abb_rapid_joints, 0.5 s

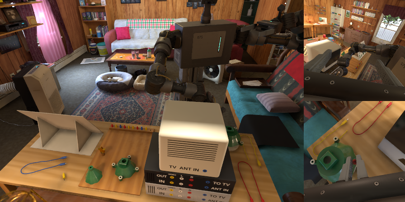R joints 70 27 -98 106 -42 -39 -71, 540 -56 895, 45 38 -81, 64 -77 0, 12. L joints 78 54 -35 138 -41 15 -65, 382 98 1391, 12 -98 -14, -99 -12 0, 110. Torso joints 815. Camera 1217 -547 1600, -83 13 -54, 17 98 -3
T_ROB_R: MoveAbsJ [70.1,26.9,-97.9,105.8,-41.5,-39.5,-71.0], vmax, fine, tool0;
T_ROB_R: g_MoveTo 11.6;
T_ROB_L: MoveAbsJ [78.2,54.4,-34.8,137.9,-40.6,14.6,-64.7], vmax, fine, tool0;
T_ROB_L: g_MoveTo 110.0;
Set_torso [815.0];

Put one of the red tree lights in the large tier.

T_ROB_R: MoveAbsJ [69.0,14.6,-97.5,88.2,-39.1,-34.3,-75.6], vmax, fine, tool0;
T_ROB_R: g_MoveTo 7.8;
T_ROB_L: MoveAbsJ [78.4,54.2,-34.9,138.0,-40.7,14.4,-64.6], vmax, fine, tool0;
